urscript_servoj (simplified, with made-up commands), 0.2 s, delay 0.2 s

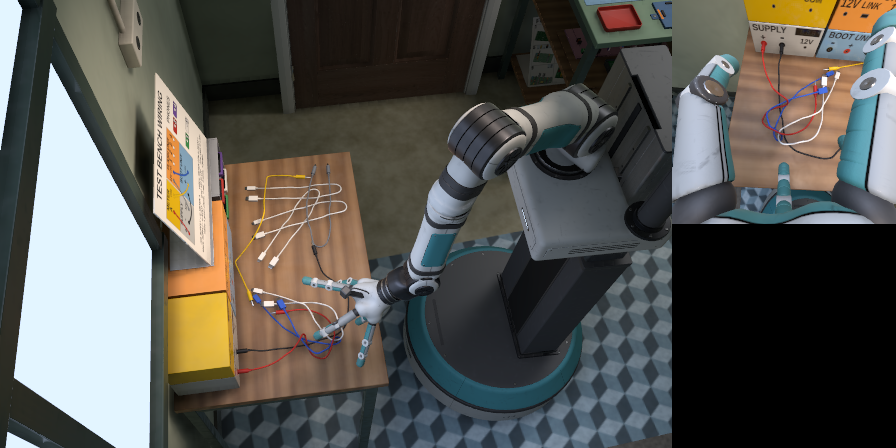R joints -32 53 121 34 -41 135, 574 211 928, 73 2 -69, -50 -66 -55, 156, tips 0 -86 147, 113 -37 129, 51 70 147, -51 70 147, -112 -36 130. Torso joints 849. Base. Camera 628 781 2360, -5 -49 -87, -99 11 0
servoj([-0.5538, 0.9190, 2.1111, 0.5854, -0.7222, 2.3548])
rq_move(3)
set_thumb([0.000, -0.086, 0.147])
set_index([0.113, -0.037, 0.129])
set_middle([0.051, 0.070, 0.147])
set_ring([-0.051, 0.070, 0.147])
set_little([-0.112, -0.036, 0.130])
set_torso([0.849])
set_base([0.000, 0.000, 0.0000])

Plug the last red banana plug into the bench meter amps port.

servoj([-0.4418, 0.8672, 2.0758, 0.4164, -0.4438, 1.7690])
rq_move(49)
set_thumb([0.000, -0.072, 0.147])
set_middle([0.041, 0.056, 0.147])
set_ring([-0.041, 0.056, 0.147])
set_little([-0.113, -0.036, 0.129])
set_base([0.000, 0.000, -0.0004])
